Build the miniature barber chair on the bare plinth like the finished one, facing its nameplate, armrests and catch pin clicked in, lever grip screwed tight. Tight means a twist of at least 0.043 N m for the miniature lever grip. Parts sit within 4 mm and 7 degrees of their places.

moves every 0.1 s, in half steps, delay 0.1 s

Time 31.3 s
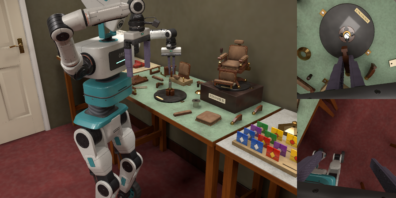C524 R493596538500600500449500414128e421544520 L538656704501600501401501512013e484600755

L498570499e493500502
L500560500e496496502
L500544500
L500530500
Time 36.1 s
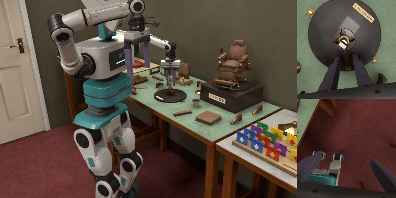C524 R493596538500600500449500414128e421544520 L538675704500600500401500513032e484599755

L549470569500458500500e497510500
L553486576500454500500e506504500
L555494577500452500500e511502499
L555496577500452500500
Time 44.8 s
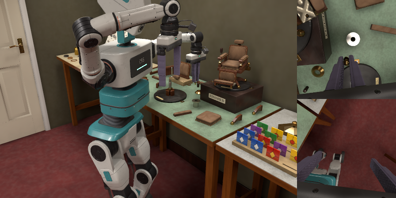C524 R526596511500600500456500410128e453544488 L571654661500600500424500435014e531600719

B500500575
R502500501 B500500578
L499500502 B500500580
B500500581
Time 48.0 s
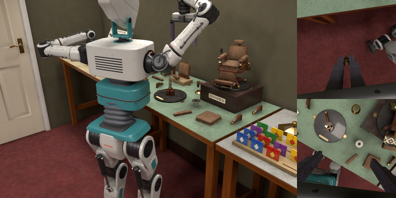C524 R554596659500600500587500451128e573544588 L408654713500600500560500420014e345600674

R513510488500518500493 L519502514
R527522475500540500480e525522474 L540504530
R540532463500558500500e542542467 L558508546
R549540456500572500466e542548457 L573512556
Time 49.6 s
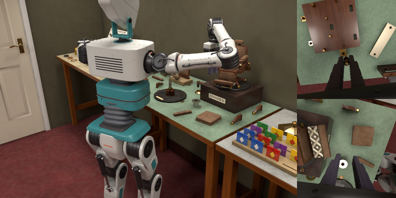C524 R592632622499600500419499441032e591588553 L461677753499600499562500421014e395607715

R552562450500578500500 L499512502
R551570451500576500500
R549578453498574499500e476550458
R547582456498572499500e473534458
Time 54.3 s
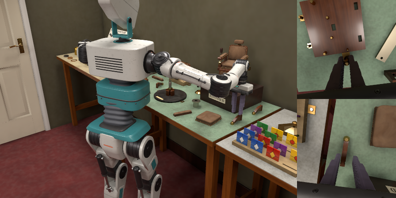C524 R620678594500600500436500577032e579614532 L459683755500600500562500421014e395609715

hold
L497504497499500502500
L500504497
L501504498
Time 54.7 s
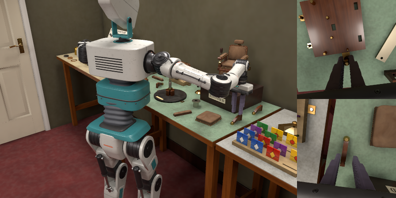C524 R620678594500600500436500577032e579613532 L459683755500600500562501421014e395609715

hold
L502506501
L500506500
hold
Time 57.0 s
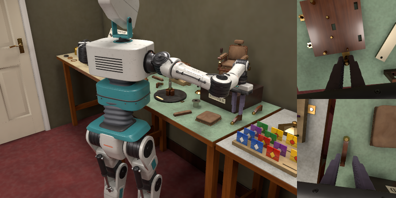C524 R620678594500600500436500577032e579613532 L459683755499600500562500421014e395609715

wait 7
L502502501
hold
hold
L500502503501500498500
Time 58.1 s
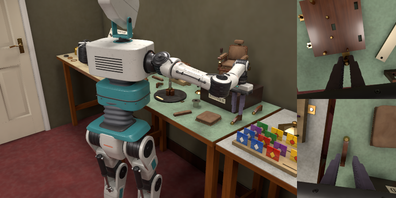C524 R620678594500600500436500577032e579614532 L459683755499600500562500421014e396609715

L497502503
L496502502
L496504499
L495504496
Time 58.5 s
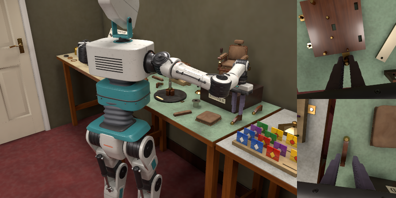C524 R620678594500600500436500577032e579614532 L459683755500600500562500421014e395609715

R499500502 L497504495
hold
R500500500 L504504495
L504504498
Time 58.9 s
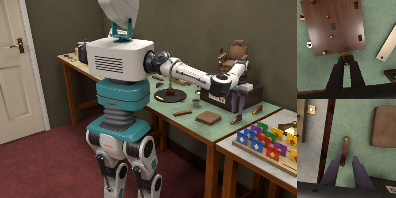C524 R620678595500600500436500577032e579613532 L458683754500600501562501421014e394609715

L504504501
hold
L500506500
hold
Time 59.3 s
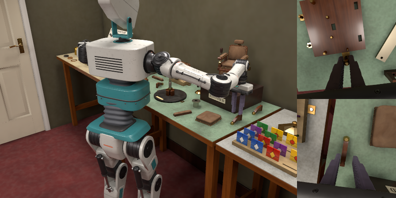C524 R620678594500600500436500577032e579613532 L459683754499600500562501421014e395609715

hold
L500496500
L500488500
L500480500
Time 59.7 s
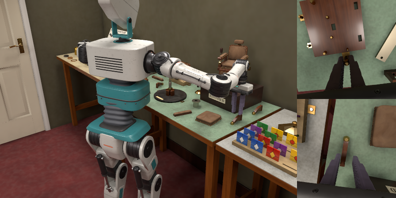C524 R620678595500600500436500577032e579613532 L459683754499600500562500421014e395609715

L500480500
L500488500
hold
hold
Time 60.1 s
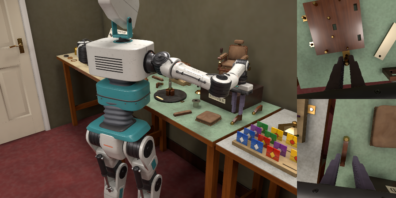C524 R620678595500600500436500577032e579613532 L458679755500600500562500421014e395608715

hold
L501500498497500503500
L503500500495500506500
L502500501492500509500
L500498500491500511500
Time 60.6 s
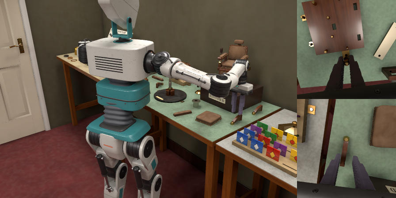C524 R620678594500600500436500577032e579613532 L459679754497600498562500421014e397608716

L500498500492500509500
L500500500495500506500
L500500500
hold
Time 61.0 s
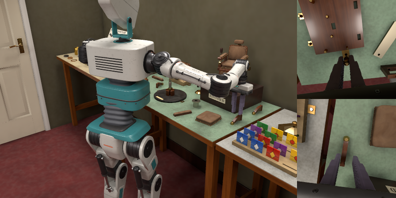C524 R620678595500600500436500577032e579613532 L459679754491599492562499421014e403608717

hold
hold
L500504500
L500508500502500501500
L499510502
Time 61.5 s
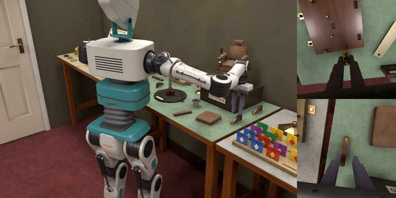C524 R620678594500600500436500577032e579613532 L459679754491599492562500421014e403608717

L500510500
L500510500
L500510500
L499510502
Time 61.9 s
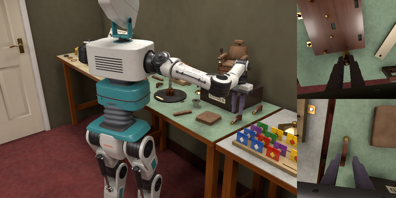C524 R620678595500600500436500577032e579613532 L459681755490599493562500421014e403609717

L499514502
L500500500
hold
L497500500
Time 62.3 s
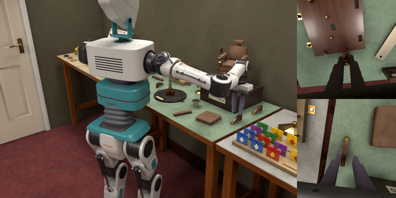C524 R620678594500600500436500577032e579613532 L459682755490599493562500421014e404609717

hold
hold
hold
L500496500
L500492500501500498500
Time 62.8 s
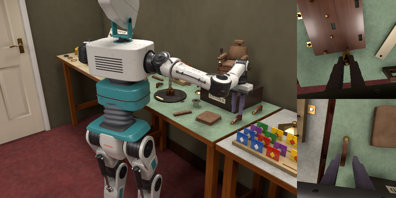C524 R620678595500600500436500577032e579613532 L458682755490599493562500421014e403609717

L500492500505500494500
L500496500508500488500
L500498500508500488500
L501498498506500490500
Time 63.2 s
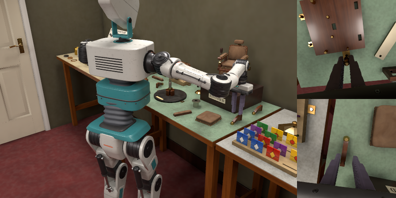C524 R620678594500600500436500577032e579613532 L458680755496600497562500421014e399609716

L503500500
hold
hold
hold
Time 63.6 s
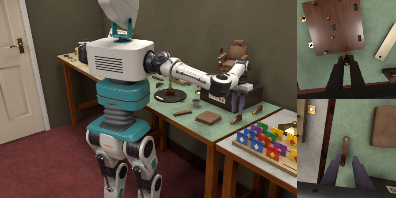C524 R620678595500600500436500577032e579613532 L459680755499600499562500421014e396609715

hold
L500504500
L500508500503500500500
L500510500
L498510499
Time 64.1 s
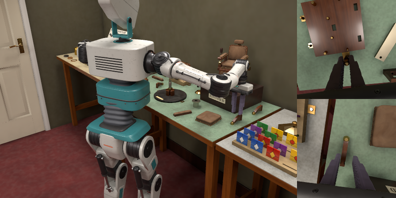C524 R620678595500600500436500577032e579613532 L459682755499600500562500421014e395609715

L499510502
L499510502
hold
hold
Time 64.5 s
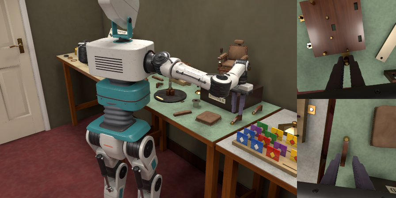C524 R620678594500600500436500577032e579613532 L459683755499600500562500421014e395610715

hold
L499510502
L499514502
L499514502
L499514502
L499516502
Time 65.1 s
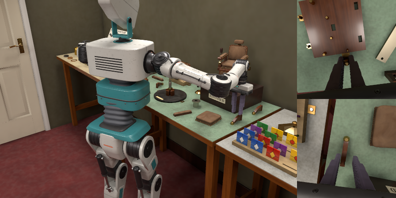C524 R620678594500600500436500577032e579613532 L459684755500600500562500421014e395610715

L497518500
hold
L497518497
hold
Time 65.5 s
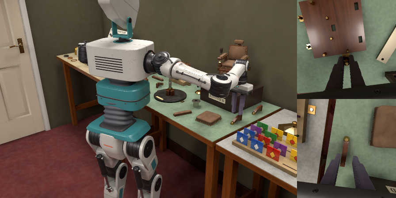C524 R620678594500600500436500577032e579613532 L459684755500600501562501421014e395611715

hold
L500502503500500500500
hold
hold
L500502500
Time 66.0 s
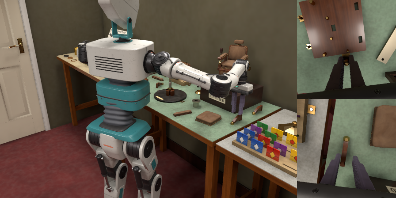C524 R620678595500600500436500577032e579614532 L459684755500600501562501421014e395611715

L500500500
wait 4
L500500500500500500519
hold
hold
hold
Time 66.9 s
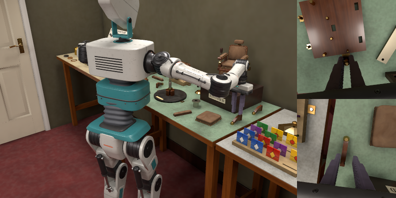C524 R620678595500600500436500577032e579613532 L459684755500600501562501421022e395611715

hold
hold
L498496499
L497488497499500502500
L497480497
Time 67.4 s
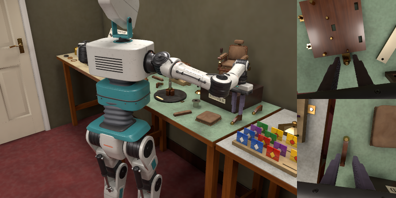C524 R620678595500600500436500577032e579613532 L459684755500600501562501421033e395611715

L498474499497500500500
L497476500
hold
L500498500
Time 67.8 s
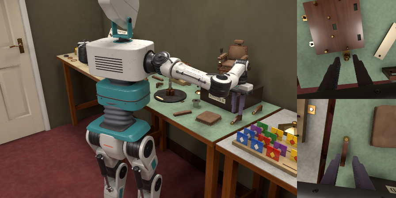C524 R620678594500600500436500577032e579613532 L458679755499600499562500421033e395609715

L500500500500500500467
hold
hold
hold
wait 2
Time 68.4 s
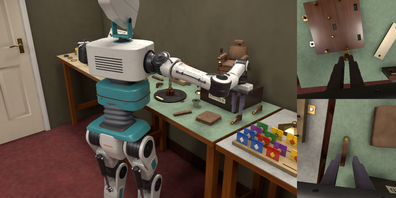C524 R620678594500600500436500577032e579613532 L459678755500600500562500421002e395609715

L500504500
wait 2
L500506500
L500510500
L500514500
L500518500
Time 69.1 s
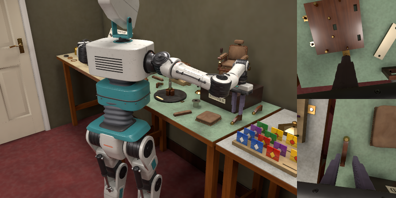C524 R620678594500600500436500577032e579613532 L459678755500600500562500421000e395609715

L500522500500500500500
L500526500
L500526500
hold
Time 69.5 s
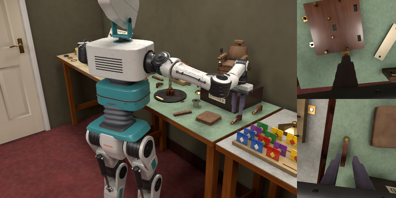C524 R620678594500600500436500577032e579613532 L459679755500600500562500421000e395609715

hold
R502502494500502500500
R503506487500504500500
R502512491
R501518498
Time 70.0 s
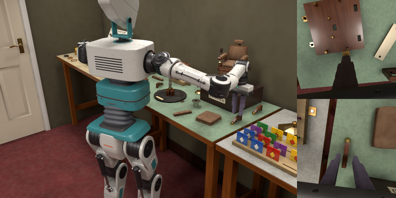C524 R620679592500600500437500578032e578614531 L459679755500600500562500421000e395609715

R500528503
R500534503
R500530503
R500522503
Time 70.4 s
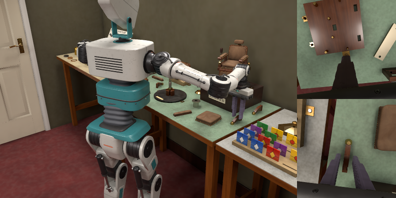C524 R620685592500600500437500578032e578614531 L459679755500600500562500421000e395609715

R500512503
R500506503e501490498
R500504503
hold
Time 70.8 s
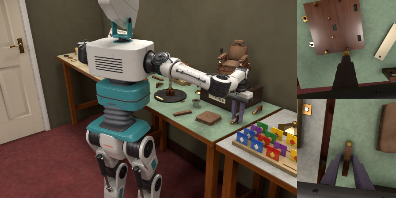C524 R620688592500600500437500578032e578613531 L459679755500600500562500421000e395609715

hold
R500500503500500500468
hold
hold
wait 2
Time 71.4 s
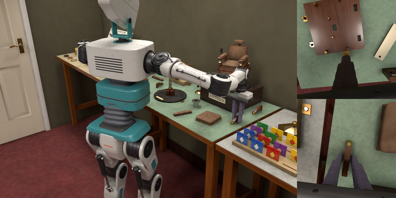C524 R620688592500600500437500578015e578612531 L459679755500600500562500421000e395609715

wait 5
R502500504
hold
hold
hold
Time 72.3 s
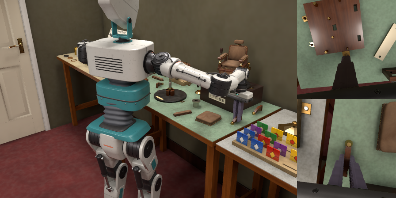C524 R621688592500600500437500578013e578612531 L459679755500600500562500421000e395609715

R500484503 L500510500
R496468507 L504496498498504499510
R476450524500494500500 L524478494498532499508
R453438544500488500500 L546464487500560500511
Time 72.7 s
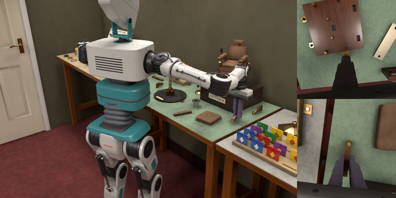C524 R620684594500600500437500578013e578612531 L460678754500600500559500419000e395609715

R437448560499486502500 L557474483500574500500e543484511
R431464567499484502500e526482531 L558492485500578500508
R427472572499482502500e529480536 L558502485500578500500
R426474573502482501500e533472545 L560504483501578498512
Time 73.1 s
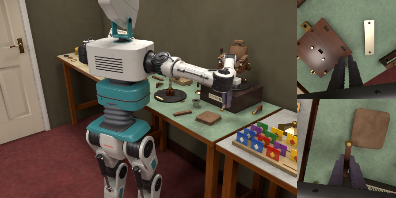C524 R606673607501600500428501570013e582609535 L472674751500600499506499400016e403607717

R426476573502482501500 L560502483501578498500
R426478573502482501500 L558504485500578500505
R427478574502482501500 L558504485500578500500
R426478573500482503500e529448579 L558504485501578498506
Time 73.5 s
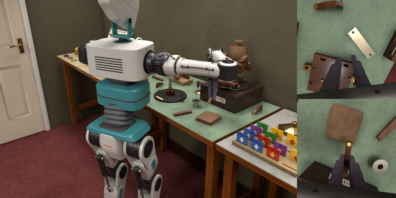C524 R590668624501600500419501559013e589601547 L485674747500600499449499414026e414607718

R426476573500482503500e526446583 L558504485501576498500
R428476573502482501500e517446590 L558504485501576498500
R427478572502482501500e509448596 L560506483501578498500
R426476573502482501500 L560508483501578498500
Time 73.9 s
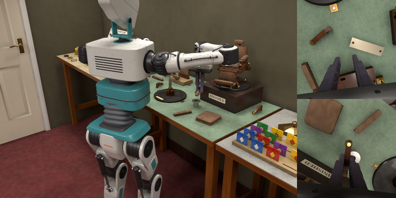C524 R574663640500600499412501547013e595590566 L498675743500600499410500456032e426607717

R426476573502482501500 L558508485500578500500
R427478574502482501500 L558510485500578500500
R427478574502482501500 L560512483501578498500e555500482
R426476573502482501500 L557516483501576498500e552500479
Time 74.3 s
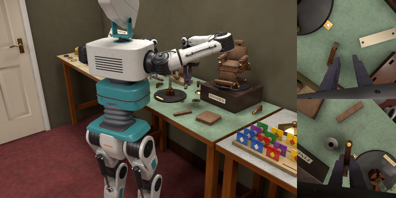C524 R558657656500600499406500535013e594580589 L511677740499600499401500514032e439608714

R427476572502482501500 L545516488501562498500e543502481
R427482572502482501500 L532514491500544497500
R427500572502482501500e454486590 L517510496500524500500
R435522565501484498500
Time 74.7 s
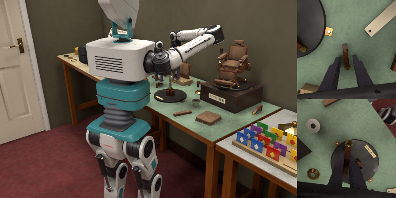C524 R542653672500600499402500521013e587574610 L519681737500600499415501553032e449608710

R461548538503490500500
R488568514
R503570500
R504560498500500500500
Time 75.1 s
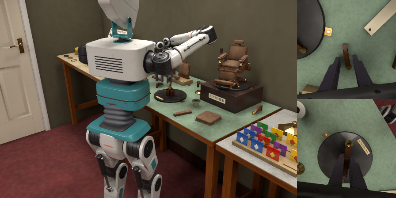C524 R535665679500600500401500515013e581577623 L520681737500600499416500554032e450608709

R501544498
R500530500
R500516500
hold
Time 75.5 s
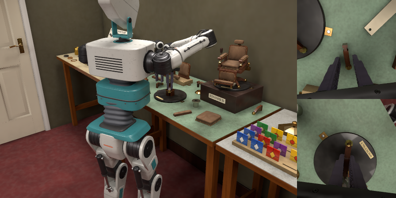C524 R535673679500600500401500515013e581582625 L520681737500600500416500554032e450608709

hold
L500500500
hold
R501502498
hold
R500502497
hold
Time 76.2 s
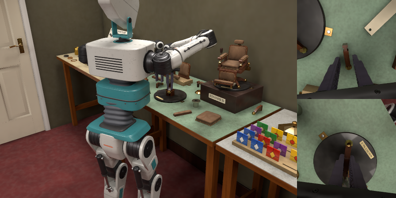C524 R535673679500600501401500515013e582582625 L520681737500600499416500554032e450608709

hold
R501502498
R500504497
R500506494
R497510492
R495512490
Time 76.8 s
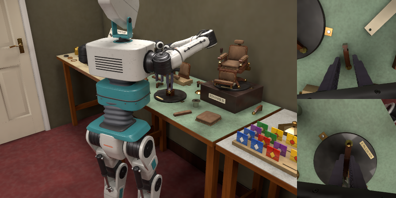C524 R535673679500600501401500515013e582582625 L520681737500600499416500554032e450608709

R495516490
R498516496
R502510501
R502510501
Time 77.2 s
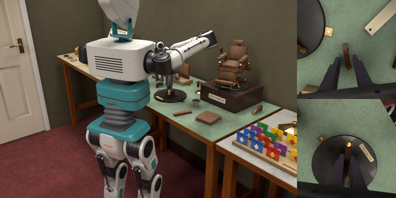C524 R534676677500600500401500515013e582584625 L520681737500600499416500554032e450609709

R499510502
R500512500
R500516500
R500520500
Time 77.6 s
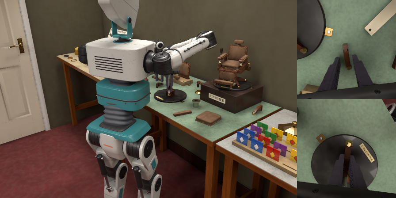C524 R534677678501600501401500515013e582584625 L520680737500600500416500554032e450608709

R502500501
hold
hold
hold
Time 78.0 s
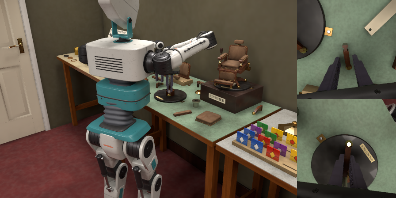C524 R534677678500600500401500515013e582584625 L520681737500600499416500554032e450609709

hold
hold
R500502500
R500506500
R500510500
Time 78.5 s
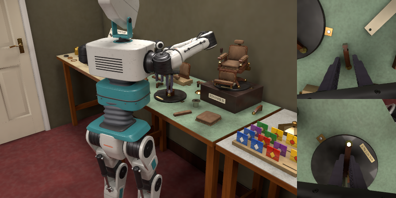C524 R534678678500600500401500515013e582584626 L520681737500600500416500554032e450608709

R500512500
R500518500
R500522500
R502500501500500500500
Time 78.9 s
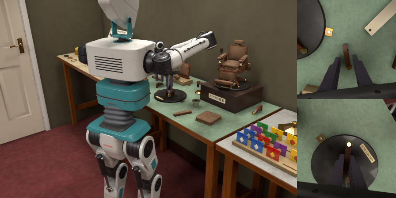C524 R534678678501600501401501516014e582585626 L520680737500600500416500554032e450608709

R502498501499500502500
hold
hold
hold
